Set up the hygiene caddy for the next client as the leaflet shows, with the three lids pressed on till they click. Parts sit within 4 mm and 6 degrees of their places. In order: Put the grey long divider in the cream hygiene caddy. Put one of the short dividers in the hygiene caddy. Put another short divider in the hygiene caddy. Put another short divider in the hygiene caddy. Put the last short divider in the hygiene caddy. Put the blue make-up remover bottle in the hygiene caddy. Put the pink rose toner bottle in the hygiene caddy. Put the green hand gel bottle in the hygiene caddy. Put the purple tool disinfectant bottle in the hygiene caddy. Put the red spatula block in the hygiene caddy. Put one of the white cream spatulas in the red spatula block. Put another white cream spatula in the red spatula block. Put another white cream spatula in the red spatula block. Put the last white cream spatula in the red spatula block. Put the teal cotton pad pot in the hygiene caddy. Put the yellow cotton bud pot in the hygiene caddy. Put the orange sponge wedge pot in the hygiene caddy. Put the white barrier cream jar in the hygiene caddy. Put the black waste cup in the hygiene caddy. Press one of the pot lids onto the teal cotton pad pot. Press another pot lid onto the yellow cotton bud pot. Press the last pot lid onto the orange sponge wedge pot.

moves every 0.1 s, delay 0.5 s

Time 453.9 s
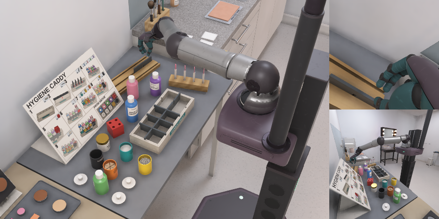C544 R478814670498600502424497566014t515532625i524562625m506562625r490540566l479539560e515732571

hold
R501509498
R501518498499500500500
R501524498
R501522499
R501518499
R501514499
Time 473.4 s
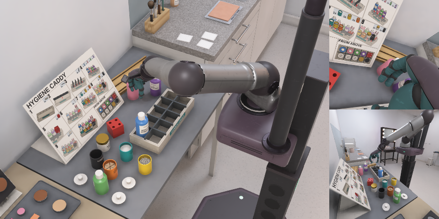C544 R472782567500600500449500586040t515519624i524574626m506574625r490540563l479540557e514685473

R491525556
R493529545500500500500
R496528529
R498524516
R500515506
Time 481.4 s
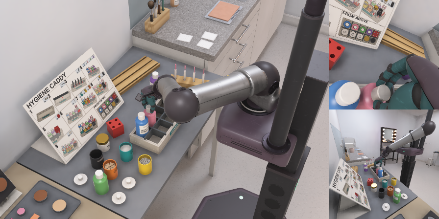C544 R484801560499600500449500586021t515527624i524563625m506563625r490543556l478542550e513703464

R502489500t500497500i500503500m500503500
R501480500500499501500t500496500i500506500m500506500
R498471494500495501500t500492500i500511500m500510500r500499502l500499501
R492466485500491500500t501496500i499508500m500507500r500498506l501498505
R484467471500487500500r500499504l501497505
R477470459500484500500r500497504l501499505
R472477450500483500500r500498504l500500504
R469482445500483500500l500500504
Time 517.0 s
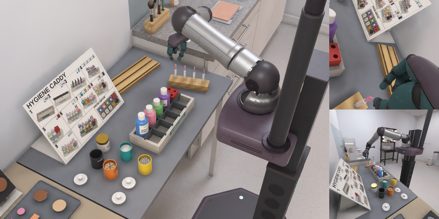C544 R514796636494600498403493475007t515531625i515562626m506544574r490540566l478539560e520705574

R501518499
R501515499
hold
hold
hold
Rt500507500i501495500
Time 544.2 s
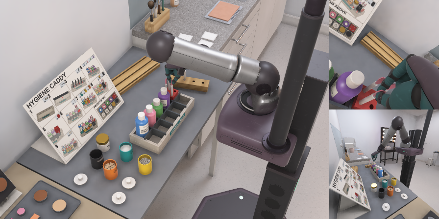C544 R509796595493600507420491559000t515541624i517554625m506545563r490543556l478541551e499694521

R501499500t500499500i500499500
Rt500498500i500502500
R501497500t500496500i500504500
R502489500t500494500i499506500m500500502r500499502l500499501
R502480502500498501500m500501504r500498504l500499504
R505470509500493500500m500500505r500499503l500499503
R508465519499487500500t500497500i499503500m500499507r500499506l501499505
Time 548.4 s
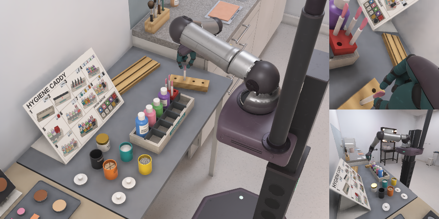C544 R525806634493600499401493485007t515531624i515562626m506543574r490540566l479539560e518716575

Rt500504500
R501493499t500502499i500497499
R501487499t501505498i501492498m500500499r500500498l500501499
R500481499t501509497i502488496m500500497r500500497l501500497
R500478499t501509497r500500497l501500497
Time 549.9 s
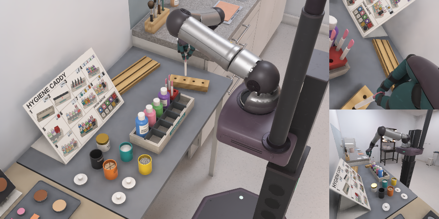C544 R524787629493600500400493499000t515538624i517551625m506543567r490540560l479539554e512699563

R482514466499524500500e487497443
R483522473500523500500
R487525482500518500500t502510497m500501500r499502499
R493523489500512500500
R498516495
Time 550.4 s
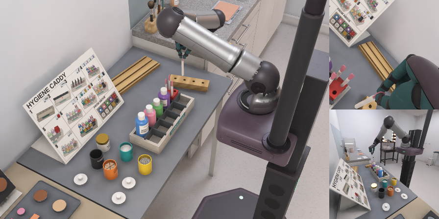C544 R518776611493600503406493534000t515538624i517551625m506544564r490541557l478541552e505686537

R500508498500503500500
hold
hold
hold
hold
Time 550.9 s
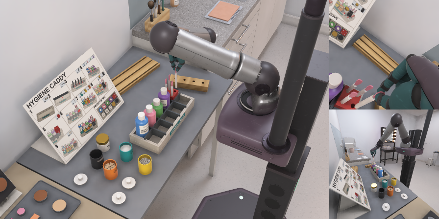C544 R512785602494600504419493558000t515539624i517551625m506545563r490543556l478541551e501689524

hold
R502499501
hold
hold
R501500501
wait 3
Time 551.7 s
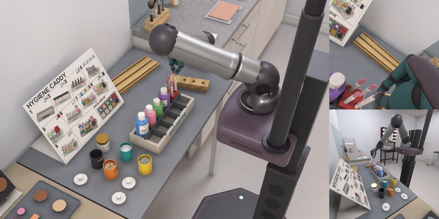C544 R512786601494600504420493559000t515539624i517551625m506545563r490543556l478541551e501689523

hold
R501500500501500501500
R501501501502500503500
R501503501
R501505500
R501506500
R501507500
R501506500
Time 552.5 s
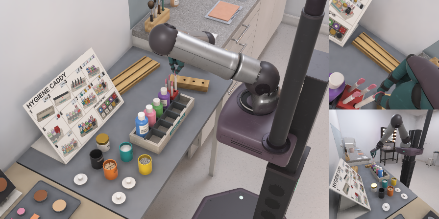C544 R512786602493600505420492559000t515539624i517551625m506545563r490543556l478541551e501690524

R501506500
R502506500
R502507500
R501507500t503511496i501491497
R501507500
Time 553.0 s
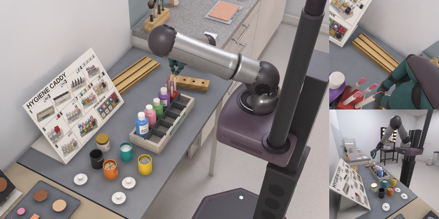C544 R512789602492599506420490559000t515539624i517551625m506545563r490543556l478541551e500692525

R501506500
R501506500
R501506500
R501507500
R501507500
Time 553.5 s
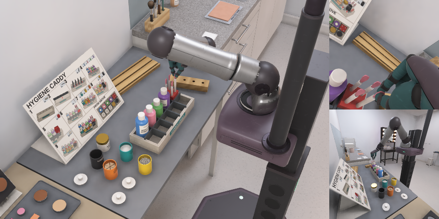C544 R512792602492600506420490559000t516539624i517551626m506545563r490543556l478541551e499694526

R501507500
R501506500
R501506500
hold
hold
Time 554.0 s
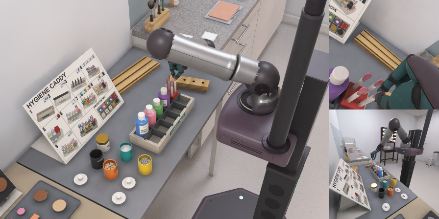C544 R512795602492600506420490559000t516539624i517551626m506545563r490543556l478541551e499697527

hold
Rt501505499i501495499
R502500500t500500501i500501500
R502499500t500498500i500502500
R502498500t500497499i499505500
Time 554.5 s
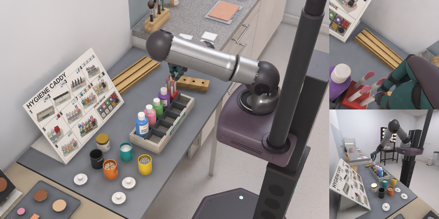C544 R512797602492599506420490559000t516539624i517551626m506545563r490543556l478541551e498698528

R501492500t500494499i498512500m500499503r500499502l500499501
R501486499t500494499i498514499m500499506r501497503l500499504
R499480496499501499500t500497500i499508499m500500506r500498506l500499503
R496478493499502498500t500498500i500506500m500501504r500499504l501499505
R492477487497503496500t500487501i500514501m500500502l501500503
R488477483497504495500t500478500i500523500m500500502r500500502l500500503
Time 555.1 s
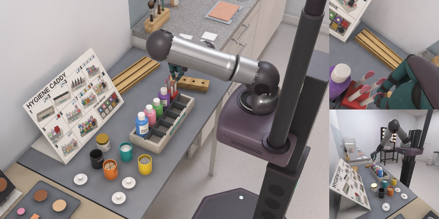C544 R512796602492600506420490559001t515534624i516554626m506545564r490543556l478541551e498698528

R484479476495505494500t500481500m500500502r500500502l500500502e512471458
R481481471495506493500m500499504r500500502e515472454
R479485466494505493500i500502500r500500502e517473454
R477489464494505492500r500500502l501500501e520475458
R476494463493504492500e519478462
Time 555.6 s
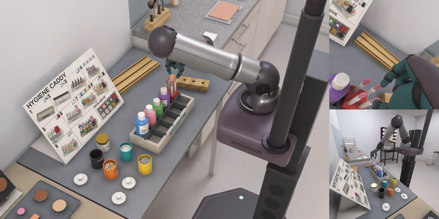C544 R510787598496600503421494562027t515519625i515576626m507545570r490540562l478540557e501688519

R475497462493504493500r500500501l501499501
R474499462493504493500
R474500462494505494500
R474501462494506494500e512498470
R474502462495506495500e509505468
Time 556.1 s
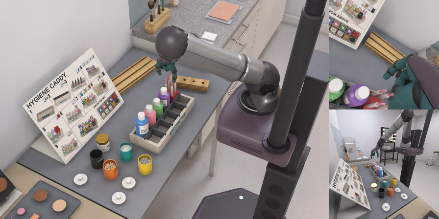C544 R501782584506600495427508567042t515508624i515586626m506544574r490540565l479540559e508677501

R474503462495506495500e506511467
R474504463496506496500e505514468
R475506463496507497500e505516468
R475508463497507498500e505519468
R476510462498506499500e506520468
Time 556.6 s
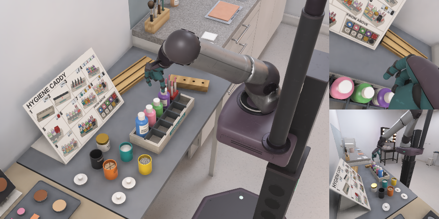C544 R490782568514598485433521571042t515508624i515586626m506544574r490540566l479539560e514674488

R477512462500506500500
R478515463501505501500
R479517464502505502500
R480520464502504502500e508528470
R481522464503504503500
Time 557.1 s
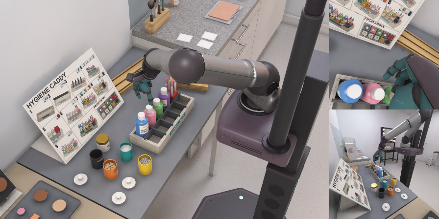C544 R478785552517596479441527576041t515508624i515586626m506544574r490540566l479539560e516680475

R482525466505503504500
R484526468506503505500
R487526472506503505500
R489526476506503505500
R492524481507503504500e514538476
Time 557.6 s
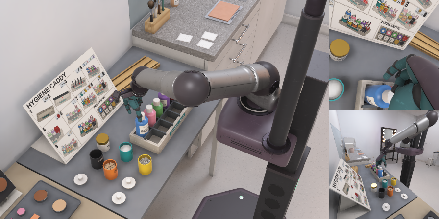C544 R470791538514597480445525580041t515508624i515586626m506544574r490540566l479539560e519688464

R494523486507502504500e514539478
R497519491507502505500
R499516494506501505500
R500510497
R501505499503500502500
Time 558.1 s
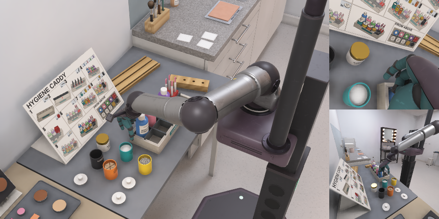C544 R462804525507599489448513584041t515508624i515586626m506544574r490540566l479539560e525704451

hold
R501499501
R501499501500500500500
R501499501
R501504500500500500500
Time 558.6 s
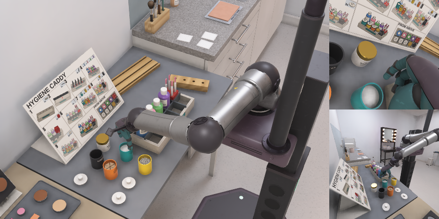C544 R461810522502600496449504586041t515508624i515586626m506544574r490540566l479539560e529714445

R502513500502501501500
R502521500503501502500
R502524500
R501521501
R501517501500500500500
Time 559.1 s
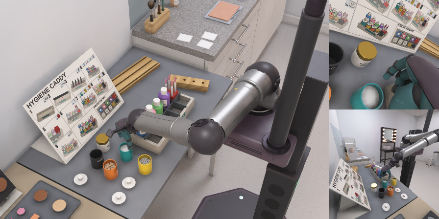C544 R461810523502600497449503586041t515508624i515586626m506544574r490540566l479539560e529715445

R501511501e498510501
Re501507500
hold
hold
Rt500505500i500495500
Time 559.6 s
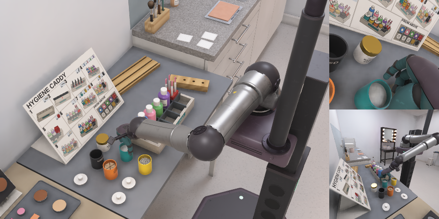C544 R461819523500600500450500586041t515508624i515586626m506544574r490540566l479539560e529722445

hold
Rt500505500i500496500
Rt500504500i500495500
Rt500503500i500495500
Rt500499500i500499500
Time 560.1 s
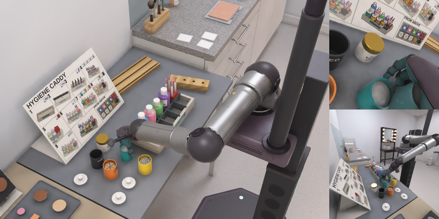C544 R461820523500600500450500586040t515509624i515584626m506544574r490540566l479539560e529724445

Rt500504500i500496500m500500499l500500499
Rt500509499i500492499m500500497r500500497l500500498
Rt501513498i501488498l501500497
Rm500500497r500500497
R502495501t500513498i501487498m500500497r500500497l501500497
R502487501m500500497r500500497
R505475502500503500500t500513499m500500497r500500497l500500498
R510463503500507500500m500500497r500500497l500500498e514487491
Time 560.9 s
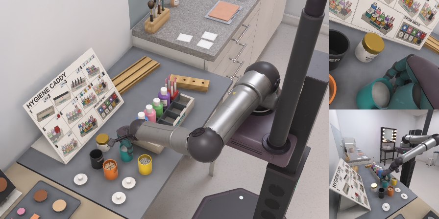C544 R461820523500600500450500586032t515514624i515578626m507544573r490540565l479539559e529724445

R518454504500511500500e522489486
R527449503500515500500m500500497r500501498l500501498e528489483
R537451503500517500500
R546457505500517500500
R550467509500515500500m500501498r500501499l500501499
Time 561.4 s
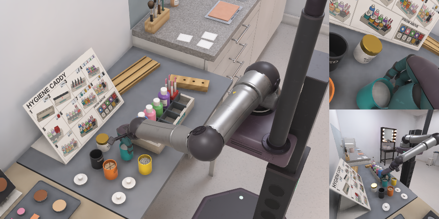C544 R462816523500600500451500587031t515515624i515578625m507544568r490540560l479539555e531720443

R550476514500513500500
R543488521500510500500e510492496
R534500528500508499500r499501499l500501499
R522512532501506499500
R513523531501505499500
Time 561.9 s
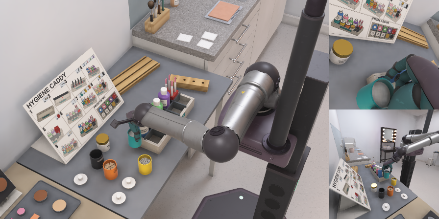C544 R475796524500600500471500596031t515515624i515578625m507544564r490541558l479540552e543713437

R507526525500504500500
R503525515500502500500
R502518507
hold
hold
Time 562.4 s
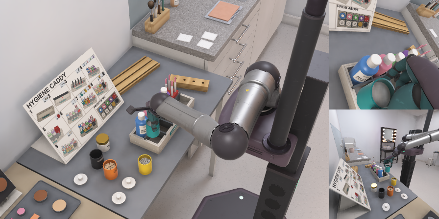C544 R490795534500600500483500599031t515515624i515578625m507545563r490542556l478542551e540712438

hold
R501500500
hold
hold
R500502501499500501500
